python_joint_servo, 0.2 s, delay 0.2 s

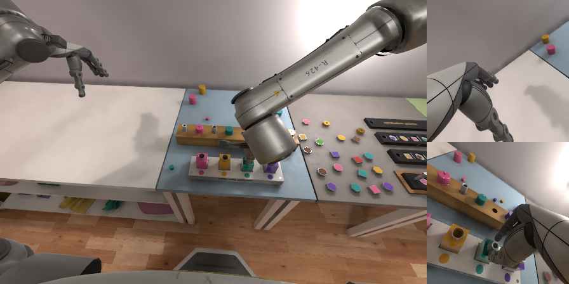R joints 110 42 -106 133 -120 77 -49, 452 -85 91, 0 0 -100, 98 -18 0, 13, tips 15 30 134, 16 70 136, 7 48 69, -11 46 62. L joints 35 78 -14 118 68 -83 41, 608 441 234, 0 0 -100, -100 0 0, 104, tips 9 10 133, 25 -112 135, 6 -113 135, -11 -113 131. Torso joints 623. Base. Camera 132 8 537, 64 5 -77, 7 -100 0
right.servo_j([1.920, 0.728, -1.845, 2.317, -2.091, 1.350, -0.863])
right.gripper.move(0.013)
right.move_thumb(0.015, 0.030, 0.134)
right.move_index(0.016, 0.070, 0.136)
right.move_middle(0.007, 0.048, 0.069)
right.move_ring(-0.011, 0.046, 0.062)
left.servo_j([0.606, 1.365, -0.241, 2.062, 1.189, -1.440, 0.711])
left.gripper.move(0.104)
left.move_thumb(0.009, 0.010, 0.133)
left.move_index(0.025, -0.112, 0.135)
left.move_middle(0.006, -0.113, 0.135)
left.move_ring(-0.011, -0.113, 0.131)
torso.move(0.623)
base.move(0.000, 0.000, 0.000)

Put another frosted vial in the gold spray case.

right.servo_j([1.953, 0.728, -1.819, 2.228, -2.030, 1.299, -0.982])
right.gripper.move(0.021)
right.move_thumb(0.015, 0.024, 0.134)
right.move_index(0.016, 0.076, 0.136)
right.move_middle(0.006, 0.047, 0.077)
right.move_ring(-0.011, 0.043, 0.070)
left.servo_j([0.606, 1.365, -0.242, 2.061, 1.189, -1.439, 0.710])
